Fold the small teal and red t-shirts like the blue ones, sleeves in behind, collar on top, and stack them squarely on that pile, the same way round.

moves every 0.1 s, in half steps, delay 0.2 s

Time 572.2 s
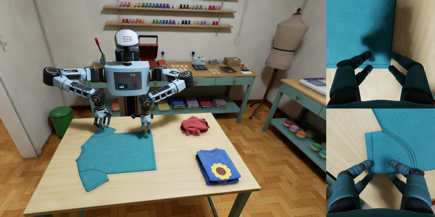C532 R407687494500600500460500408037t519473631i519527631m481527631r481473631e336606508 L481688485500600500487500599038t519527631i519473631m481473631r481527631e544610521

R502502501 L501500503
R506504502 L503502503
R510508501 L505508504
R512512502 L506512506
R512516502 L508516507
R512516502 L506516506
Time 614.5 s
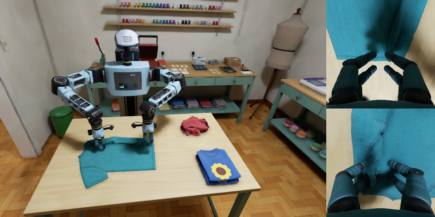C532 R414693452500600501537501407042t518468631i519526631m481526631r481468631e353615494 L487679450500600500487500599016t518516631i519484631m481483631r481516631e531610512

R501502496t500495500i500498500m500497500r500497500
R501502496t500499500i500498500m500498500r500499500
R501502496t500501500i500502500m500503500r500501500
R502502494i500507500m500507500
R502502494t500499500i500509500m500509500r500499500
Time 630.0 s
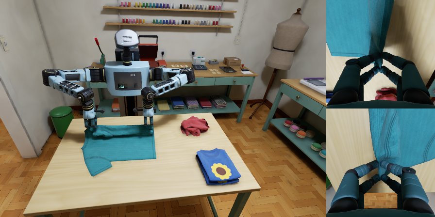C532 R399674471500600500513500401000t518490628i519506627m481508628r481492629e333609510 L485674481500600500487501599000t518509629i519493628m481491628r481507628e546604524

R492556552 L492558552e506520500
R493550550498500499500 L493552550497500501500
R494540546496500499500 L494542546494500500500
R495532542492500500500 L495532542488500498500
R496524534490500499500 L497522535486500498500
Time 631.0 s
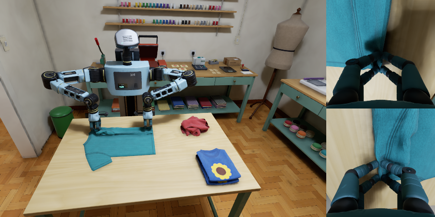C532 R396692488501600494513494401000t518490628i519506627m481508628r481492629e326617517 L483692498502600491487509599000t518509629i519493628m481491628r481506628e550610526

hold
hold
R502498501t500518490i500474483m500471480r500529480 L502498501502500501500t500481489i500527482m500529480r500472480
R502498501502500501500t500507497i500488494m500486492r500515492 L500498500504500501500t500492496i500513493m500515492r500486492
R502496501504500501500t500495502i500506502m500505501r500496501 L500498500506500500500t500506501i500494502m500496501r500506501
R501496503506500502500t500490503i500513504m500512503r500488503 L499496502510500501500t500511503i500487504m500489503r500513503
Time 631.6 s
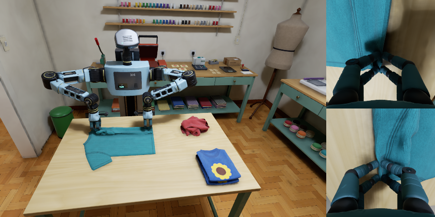C532 R396692489501600493513493401000t518490628i519506627m481508628r481492628e326617518 L483692499501600490487510599000t518509629i519493628m481491628r481507628e550610526

R499496502508500500500t500489503i500516504m500514503r500486503 L499496502510500501500t500512503i500485504m500487503r500515503
R499496502508500500500 L500496500512500502500
Rt500497501i500505501m500505501r500495501 L502498501510500501500t500503501i500495501m500495501r500505501
R500496500504500501500m500501500r500499500 L501496503t501500500i500499500m500499500r500501500
R500492500t500501500i500499500r500501500 L501492503504500501500
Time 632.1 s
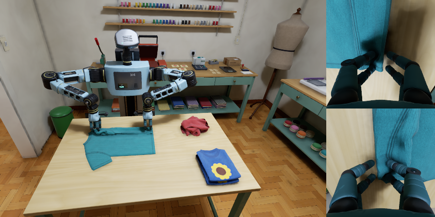C532 R396692489501600498513498401025t518479631i519521631m481520631r481479631e327617517 L483692499500600497487503599025t518521631i519480631m481480631r481520631e550610526

R502486501502500501500e503490497 L499486502
R501476503e503486499 L500476500e501486504
R504466501 L500466500
R504462499 L501460498
R505464497t500506500i500495500m500495500r500506500 L501462496
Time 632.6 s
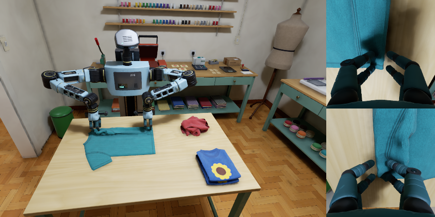C532 R396689489500600500513500401024t518480631i519520631m481521631r481480631e327616516 L483689499500600500487500599025t519520631i519480631m481480631r481520631e550610526

R510474495 L504470489
R516484490i500495500m500495500 L504478480
R528490484t500503499i500496499m500495499r500505499 L506484462
R541492477t500508497i500488496m500488496r500512496 L507488445
R551494472t500501500i500499500m500499500r500501500 L507492431
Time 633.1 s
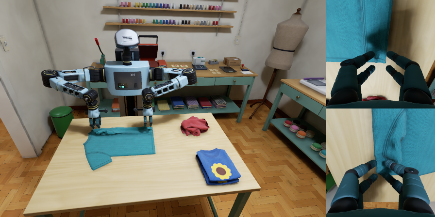C532 R398683488500600500513500401014t518485631i519516631m481516631r481485631e328613515 L483682496500600500487500599025t519520631i519480631m481480631r481520631e550607527

R553496471t500498501r500498501 L509494425
R545498476 L508496435e481498481
R535498484 L506498454
L503498476
Rr500499500
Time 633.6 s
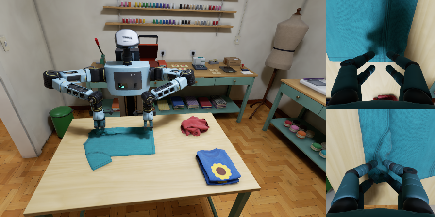C532 R408682482500600500513500401011t518486631i519513631m481513631r481487631e336611506 L485681482500600500487500599025t519520631i519480631m481480631r481520631e547607523

R502500501
hold
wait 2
R501500504t500506500i500496500m500495500r500506500
R500504506
R500512508t500506500i500495500
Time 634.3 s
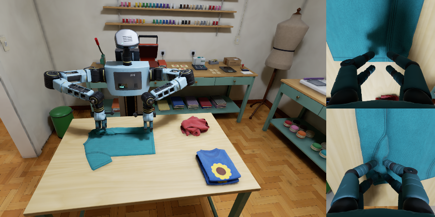C532 R409682481500600500513500401012t518486631i519514631m481514631r481486631e338611504 L485681480500600500487500599025t519520631i519480631m481480631r481520631e545607523

R501518509t500506500i500495500m500495500r500506500e506500495
R502522507i500495500m500495500r500505500
R502524507i500495500m500495500
R501526503t500505498i500494498m500495498r500506497
R500528500t500514493i500481490m500482490r500519489
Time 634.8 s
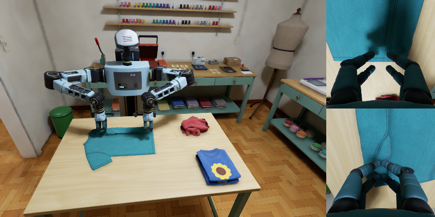C532 R410685482500600500513500401000t518494632i519508631m481508631r481493632e339611504 L485681480500600500487500599025t519520631i519480631m481480631r481520631e545607523

R501526496t500523486i500469479m500469479r500532478
R502526494t500527481i500462470m500462470r500538469
R500520494
R500514494
R501508496t500525483m500464471
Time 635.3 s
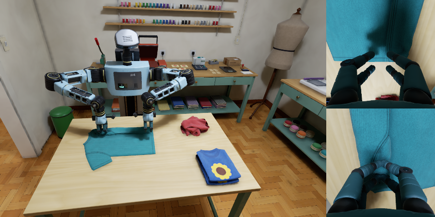C532 R410691481500600500513500401000t518497630i519506631m481505631r481496631e340613503 L485681480500600500487500599025t519520631i519480631m481480631r481520631e545607523

hold
R499498502
R499492502
R500482500
R502474501
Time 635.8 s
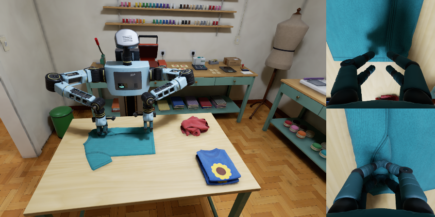C532 R410692480500600500513500401000t518497630i519506631m481505630r481496631e340614502 L485681480500600500487500599025t519520631i519480631m481480631r481520631e545607523

R502466501
R500464500r500536470
R501466496500496500500t500516490i500473481m500474482r500527481
R502470492500492500500t500498498i500494495m500496495r500504495
R505472478500486500500t500485501i500511500m500513500r500486500
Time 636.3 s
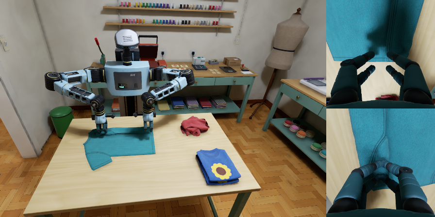C532 R410687480500600500513500401000t518497630i519506631m481505630r481496631e340612503 L485681480500600500487500599025t519520631i519480631m481480631r481520631e545607523

R509474465500484500500t500484501i500514501m500514501r500485501e518484489
R514478450500482500500
R517480438500480500500r500492501
R517484432500482500500
R517488434500484500500
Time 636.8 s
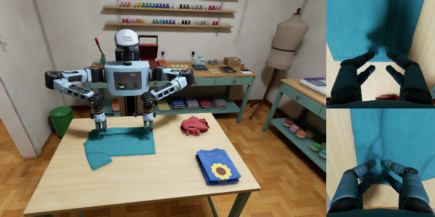C532 R411682475500600500522500402019t518482631i519517631m481517631r481484631e342609502 L485681480500600500487500599025t519520631i519480631m481480631r481520631e545606523

R512492447498488499500
R509494463498490499500
R506496481
hold
hold
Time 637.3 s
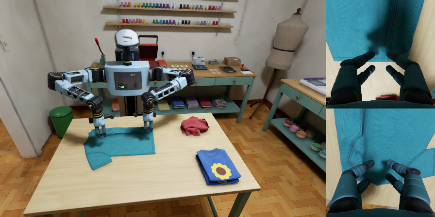C532 R414679462500600501533501405024t518480631i519520631m481519631r481480631e348609498 L485681480500600500487500599025t519520631i519480631m481480631r481520631e545606523

hold
R500500492 L502500494
R502500482500498500500 L503500482
R506500460500496500500 L506500462
R510500440500492500500 L507500444
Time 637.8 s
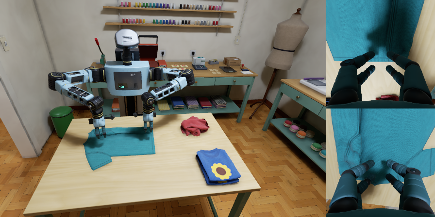C532 R415679460500600500534500406024t518480631i519520631m481519631r481480631e349609497 L485681479500600500487500599025t519520631i519480631m481480631r481520631e545606522

R516500417497490501500e555506473 L509502423
R518502403497486501500e566510470 L511502411
R519504399498486499500e577514468 L513504406
R519506401498484499500e580520471 L512504407
R516508409498484499500e584522474 L511506418
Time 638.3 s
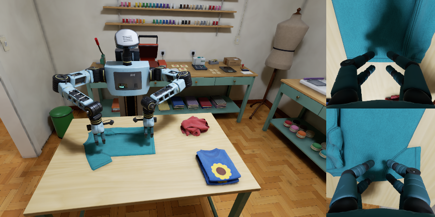C532 R417680445500600501540501408024t518480631i519520631m481520631r481480631e357611493 L487681465500600501487499599025t519520631i519480631m481480631r481520631e541609518

R516508417498484499500 L511508426
R514510429498484499500 L509508438
R513510439496484499500 L508510448
R511514453496484501500 L504512459
R507516464497486501500 L503514470
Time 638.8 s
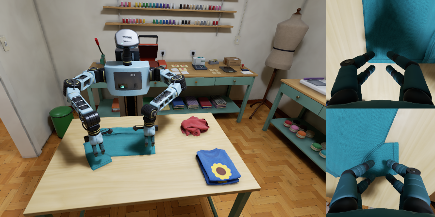C532 R420682426500600501550501413024t518480631i519520631m481520631r481480631e373615487 L489683448500600501487499599025t519520631i519480631m481480631r481520631e531612511

R506522473497490501500 L502518480
R506526481498492499500 L503522484
R504526487498494499500 L501522490
R502526492498494499500 L500520494
R501518498 L501516498
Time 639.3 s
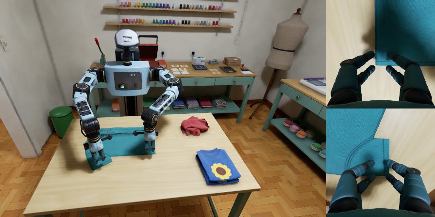C532 R422686419500600501557500418024t518480631i519520631m481520631r481480631e386621487 L490687442500600500487500599025t519520631i519480631m481480631r481520631e526616509

R499514502 L502510501
R501506503500498500500
hold
L499500504
R498498506
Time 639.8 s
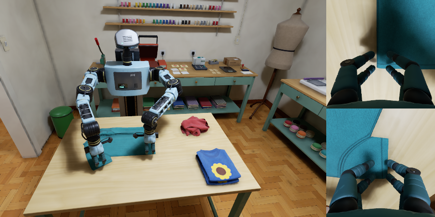C532 R422690417500600500559500419024t518480631i519520631m481520631r481480631e390624487 L490690441500600500487500599025t519520631i519480631m481480631r481520631e525618508

hold
hold
hold
R498500506 L499502502
R498504506 L501504503
R498510506 L499510504
